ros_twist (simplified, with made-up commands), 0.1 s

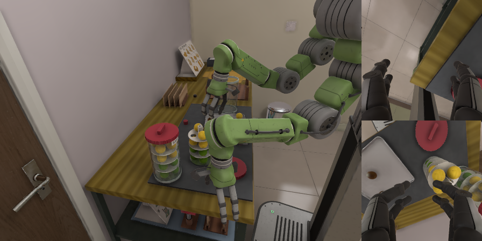R 459 125 218, 18 7 -98, 21 97 10, 46, tips 18 -31 147, 18 31 147, -18 31 147, -18 -31 146. L 319 436 88, 0 0 -100, 64 -76 1, 126, tips 18 74 147, 18 -74 147, -18 -74 147, -18 74 147. Base. Camera 184 861 632, 45 -74 -50, -88 -47 -8

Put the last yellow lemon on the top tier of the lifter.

right_twist: {linear: {x: -0.080, y: -0.255, z: -0.096}, angular: {x: -0.18, y: -0.02, z: 1.16}}
right_gripper: {position: 0.046}
right_thumb: {thumb_x: 0.000, thumb_y: 0.000, thumb_z: 0.000}
right_index: {index_x: 0.000, index_y: 0.000, index_z: 0.000}
right_middle: {middle_x: 0.000, middle_y: 0.000, middle_z: 0.000}
right_ring: {ring_x: 0.000, ring_y: 0.000, ring_z: 0.000}
left_twist: {linear: {x: 0.000, y: 0.000, z: 0.000}, angular: {x: 0.00, y: 0.00, z: 0.00}}
left_gripper: {position: 0.126}
left_thumb: {thumb_x: 0.000, thumb_y: 0.000, thumb_z: 0.000}
left_index: {index_x: 0.000, index_y: 0.000, index_z: 0.000}
left_middle: {middle_x: 0.000, middle_y: 0.000, middle_z: 0.000}
left_ring: {ring_x: 0.000, ring_y: 0.000, ring_z: 0.000}
cmd_vel: {linear: {x: 0.000, y: 0.000}, angular: {z: 0.00}}
